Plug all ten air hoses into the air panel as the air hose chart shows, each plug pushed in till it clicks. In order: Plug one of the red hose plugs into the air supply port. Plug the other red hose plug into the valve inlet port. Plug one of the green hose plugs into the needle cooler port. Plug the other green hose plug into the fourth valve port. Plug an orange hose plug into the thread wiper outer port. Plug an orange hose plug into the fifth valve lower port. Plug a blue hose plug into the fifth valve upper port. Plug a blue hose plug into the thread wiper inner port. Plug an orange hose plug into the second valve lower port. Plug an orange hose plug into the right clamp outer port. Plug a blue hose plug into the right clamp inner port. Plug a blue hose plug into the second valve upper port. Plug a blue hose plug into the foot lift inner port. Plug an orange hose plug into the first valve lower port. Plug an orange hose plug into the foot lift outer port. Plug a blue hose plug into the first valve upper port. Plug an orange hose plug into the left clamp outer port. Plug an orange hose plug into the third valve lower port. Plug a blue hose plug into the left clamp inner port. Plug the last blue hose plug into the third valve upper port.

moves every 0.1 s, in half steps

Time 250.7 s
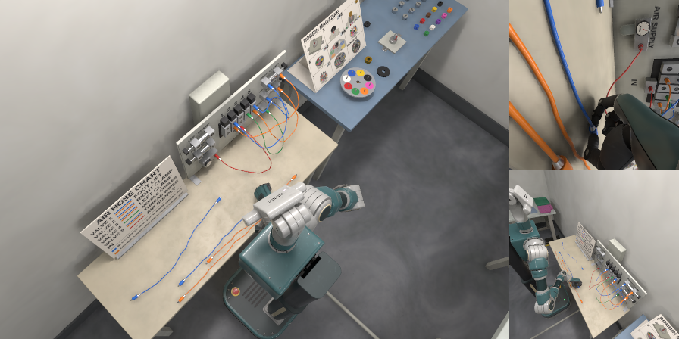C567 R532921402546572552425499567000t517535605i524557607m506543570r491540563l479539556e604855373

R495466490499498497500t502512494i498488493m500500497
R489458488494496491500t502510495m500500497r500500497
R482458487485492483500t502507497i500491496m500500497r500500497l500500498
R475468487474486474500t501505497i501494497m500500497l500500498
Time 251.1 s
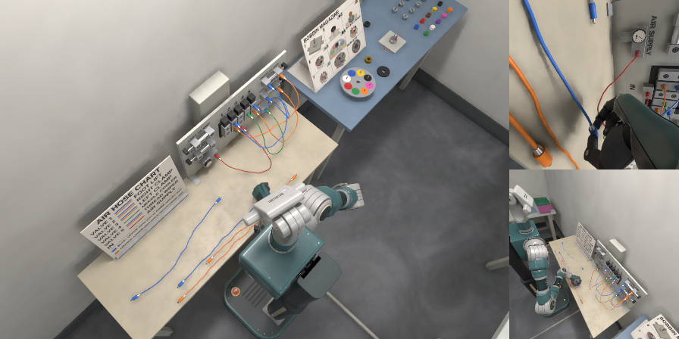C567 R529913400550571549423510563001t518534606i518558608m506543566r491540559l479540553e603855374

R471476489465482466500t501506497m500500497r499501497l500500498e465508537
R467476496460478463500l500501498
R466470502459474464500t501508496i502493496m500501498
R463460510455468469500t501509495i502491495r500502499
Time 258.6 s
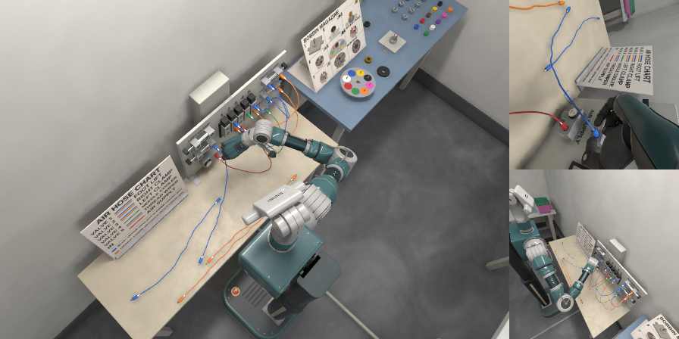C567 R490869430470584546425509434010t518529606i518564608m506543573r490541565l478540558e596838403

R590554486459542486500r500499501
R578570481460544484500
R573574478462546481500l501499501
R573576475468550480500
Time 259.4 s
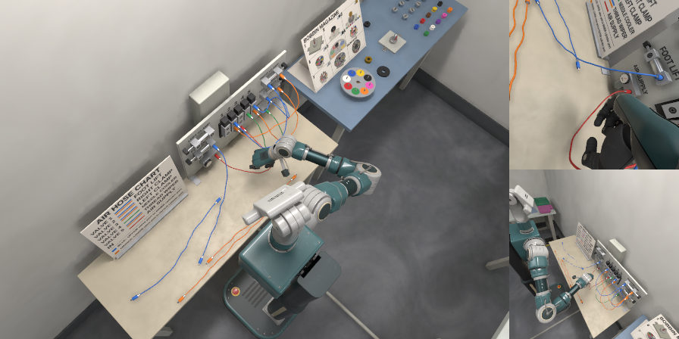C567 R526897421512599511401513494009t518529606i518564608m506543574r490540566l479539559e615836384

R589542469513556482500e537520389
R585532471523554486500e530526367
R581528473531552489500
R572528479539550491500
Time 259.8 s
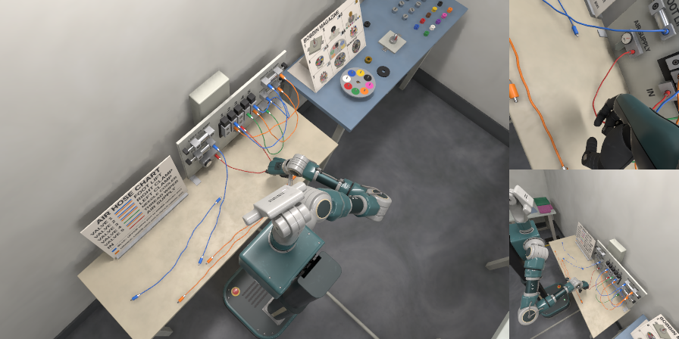C567 R544904416526595516408520534009t518529606i518564608m506543574r490540566l479539559e622841358

R562532487544546495500
R549536498545540496500
R536538504544534497500
R518534505537526497500e425538398
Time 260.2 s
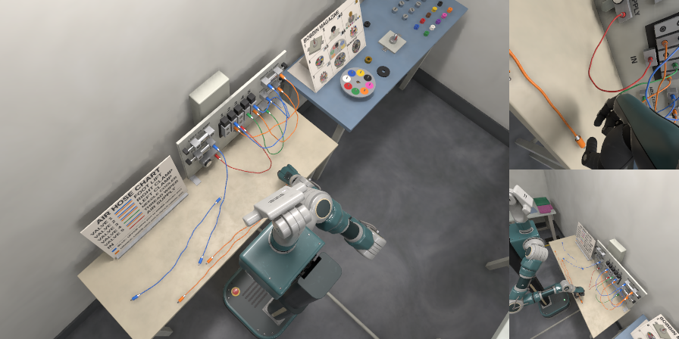C567 R556911415536587534423507563009t518529606i518564608m506543574r490540566l479539559e612850325

R507524504525516497500e449524442
R500512504513506499500e476512478
R498504503506502499500e493504493
hold
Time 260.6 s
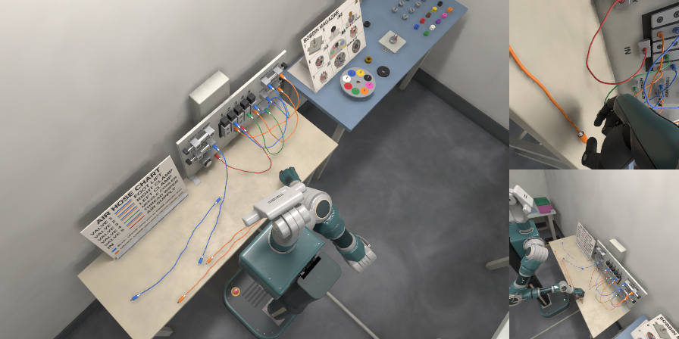C567 R558914416539582541428500569009t518529606i518564608m506543574r490540566l479539559e606853318

hold
R505512508504500498500e505500510
R514524516507498493500e509502520
R518530521508498491500e510502525
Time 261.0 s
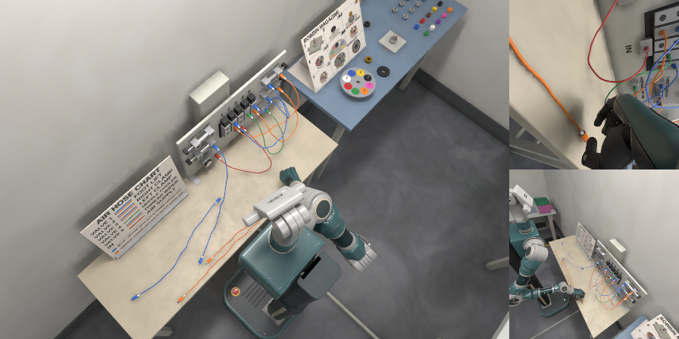C567 R559916417541580544428500569009t518529606i518564608m506543574r490540566l479539559e606853319

R515530521510498492500e507504523
R509530515
R506530506
R500518500
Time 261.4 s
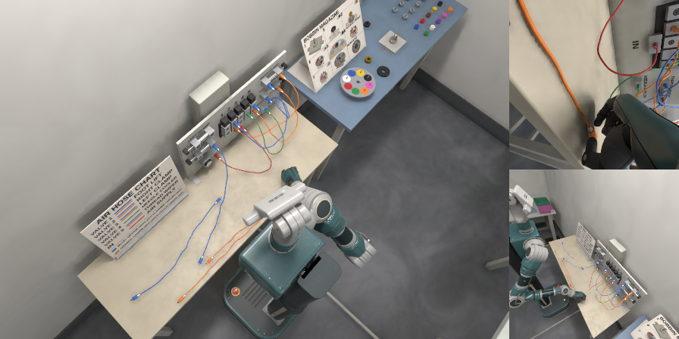C567 R562922421543577547427499568009t518529606i518564608m506543574r490540566l479539559e606854322

R498506499
Rt500500501
hold
Rt500502501i500498501
R500502500t500505501i500496501
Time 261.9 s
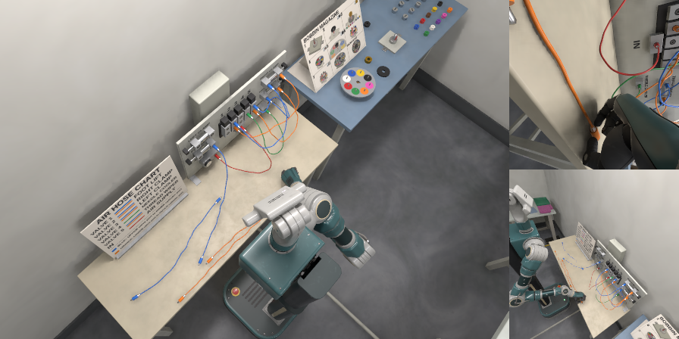C567 R562923421543577547427499568008t517530606i518564608m506543574r490540566l479539559e606855322

R501502503i501495500
R503502502i501495500
Rt501502500i501495500
R501502498t501499500i499500500
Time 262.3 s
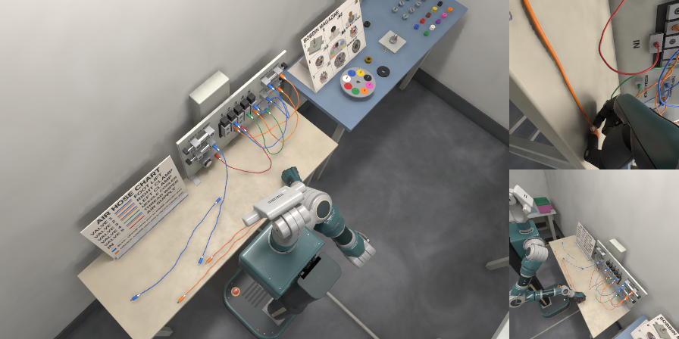C567 R562923421543577548427499568002t517534607i519559608m506543574r490540566l479539559e606855322

Rt501502498i500496498m500500499r500501499l500500499
Rt502508495i502491495m500500497r500500497l500500497
Rt502512493i503487493
R498496499m500500497r500500497
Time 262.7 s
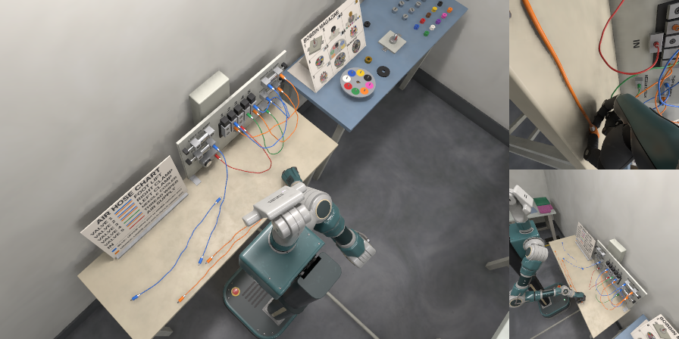C567 R562922422543577548427499568001t518535605i521558607m506543572r490540563l479539557e606855322

R498492496t501513493i501486493m500500497r500500497l501501498
R495484492m500500497r500500497l501501498
R493468493499500497500t502511495i498488493m500500497r500500497l501501498
R495454497501496491500t502507497i498492495m500500497r500500497l500500498
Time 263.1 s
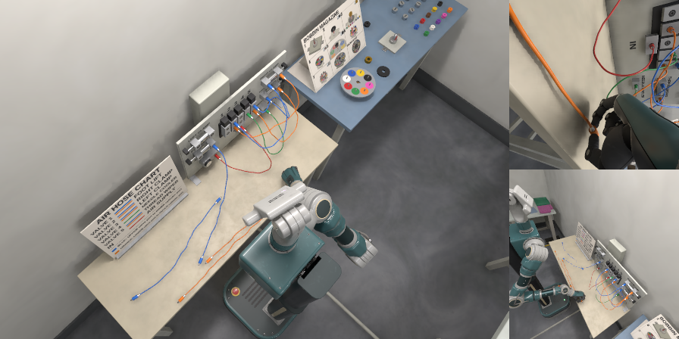C567 R562918421544576547427500568000t517535606i522558608m507543568r491540560l479540554e608853322

R501448503502492482500t502505498i498493496m500500497l500500498
R508444514500486469500m500500497r500501497l500500498
R506444525501480458500i500494496m500500497l500501498
R490442531500474451500m500501498
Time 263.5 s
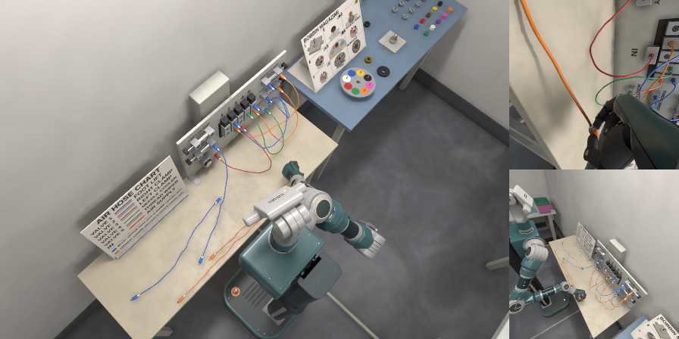C567 R563906424554564554421517559001t518534606i518558608m507543564r491541557l479541552e614849330

R466442531497472448500
R437442524492468450500t501507496i501493496m500501499r499502499l500501499
R413446518489466453500m500501499
R398450511486462458500
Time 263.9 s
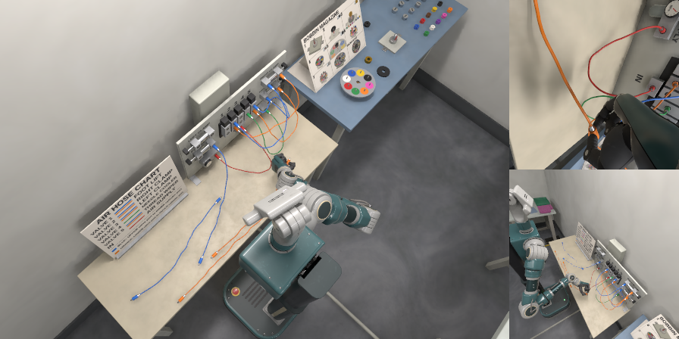C567 R550894430560547565421546539002t518534606i518558608m507545563r490542556l478542551e614852352

R393452508484458462500t500506497i501494497
R393454508482454465500t500508496i501493496r500501500
R393456508480452468500t501510495i502491495
R393458508478452474500t501511494i502490494
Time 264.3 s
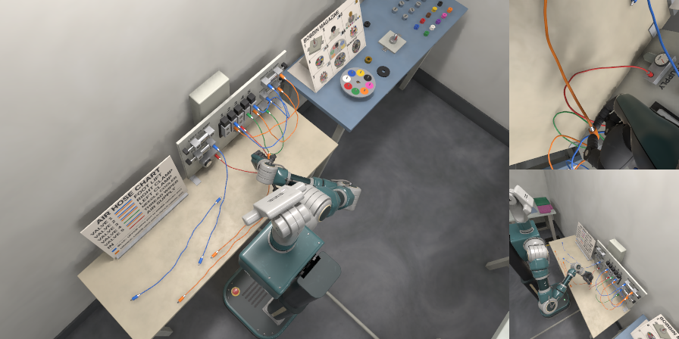C567 R528885432547543577427568507002t518534606i518558608m507545563r490543556l478542551e600856376

R395460512478450479500t501512494i502488493
R399464521478448482500t501514493i502487492
R401470532480446483500t501515492i503487492
R408480544482448487500i502486492
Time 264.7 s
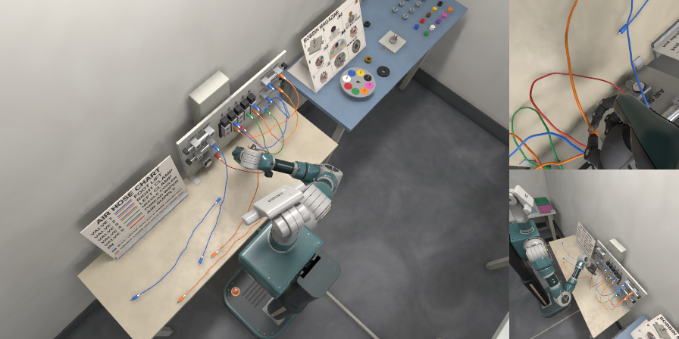C567 R506879437524549584442576472001t517535606i520558608m507545563r490543556l478542551e584856393

R417490552483452489500i500486491
R433496550488464493500
R447498542492476497500e456492524
R467498526
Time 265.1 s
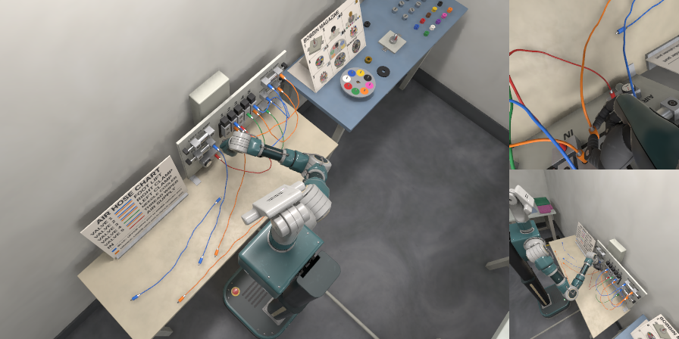C567 R492878447507555583454576454002t517535607i518558608m507545563r490543556l478542551e573853402

R481498514t502513493i503487492
R492500505t502509496i502491495r500500499
Rt501507497i501493496
hold
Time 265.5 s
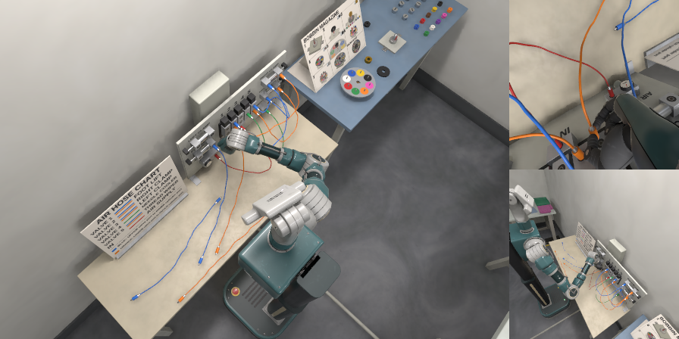C567 R491878449507555583454576454002t518534607i518557608m507545563r490543555l478542551e570853403

hold
hold
hold
hold
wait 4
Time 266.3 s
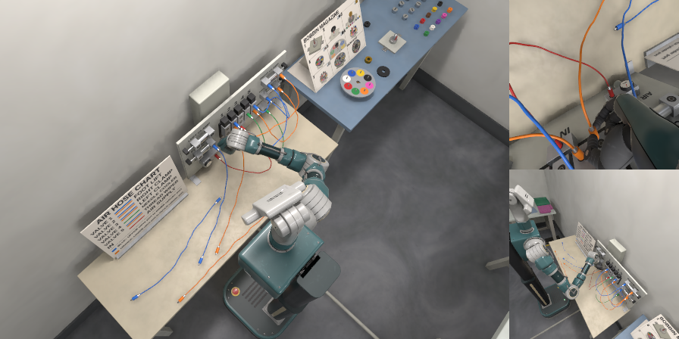C567 R491878449507555583454576454002t518534607i518558608m507545563r490543555l478542551e570853403

R496498502502488501500
R491496506503478502500
R491496506503482502500
R492498505502492501500
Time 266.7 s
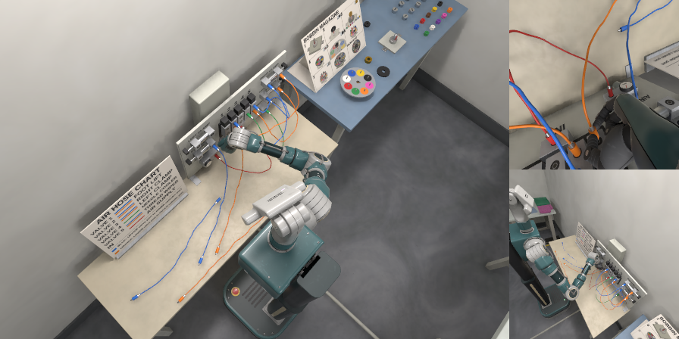C567 R489878450498553585458576451002t518534607i518558608m507545563r490543555l478542551e572851403

R490498505
R489498507
R492498505
R496498502500500500500t500508496i502491495
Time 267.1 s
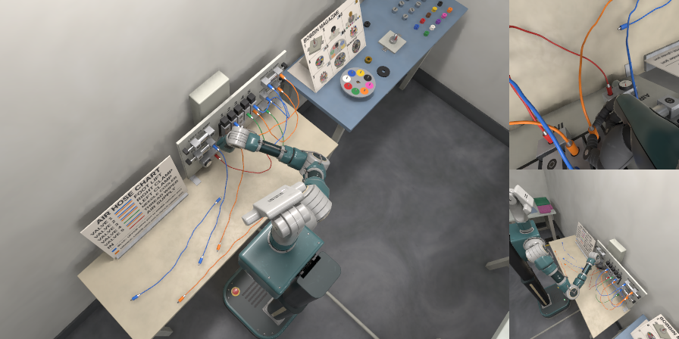C567 R488878451497553584458576450002t518534607i518558608m507545563r490543555l478542551e571851404

Rt499510495i502490494
Rt500512494i503489493
R496498502t500515492i503486491
R496498502500500500500t501519489i503482488
